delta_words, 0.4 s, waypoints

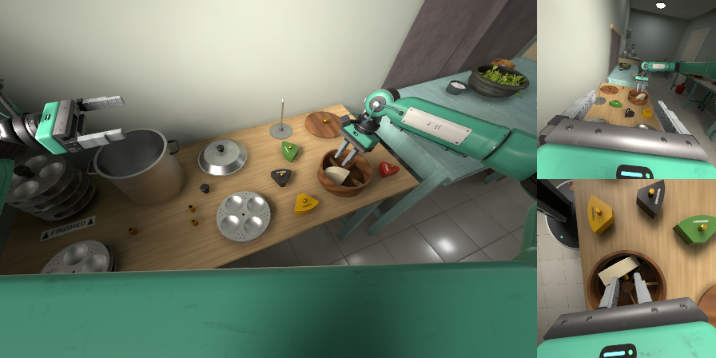R 255 522 444, -27 95 -16, -47 1 88, 28. L -328 276 353, 91 7 40, 40 1 -92, 110. Camera 639, 0 82 57, 100 0 0

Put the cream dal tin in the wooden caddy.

R right 12 down 8 away 10 tipaway 3 cw 27 tipright 12 L away 1 tipaway 0
